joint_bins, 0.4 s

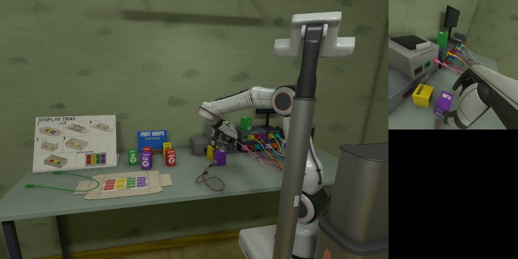R joints -27 10 100 -68 85 105, 629 112 933, 32 5 -95, 15 -99 0, 45, tips 21 20 176, 21 112 177, 9 62 106, -14 57 93, -30 55 84. Torso joints 344. Base. Camera -557 544 1391, 94 -21 -27, -22 -98 1

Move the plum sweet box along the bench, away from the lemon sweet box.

130 137 132 129 115 141 85 128 128 128 128 128 128 128 128 128 128 128 128 128 128 128 128 128 128 128
